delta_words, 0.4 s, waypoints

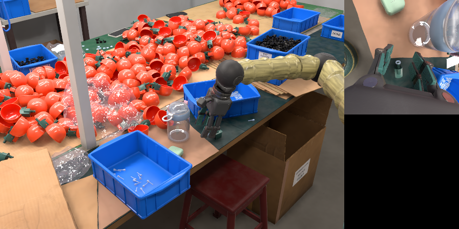R 105 719 1089, -29 95 13, -25 -20 95, 52. Camera 783, -1 52 85, 100 2 0

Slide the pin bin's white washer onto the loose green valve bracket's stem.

R right 6 up 9 away 12 tipnear 5 cw 28 tipleft 1 open 18
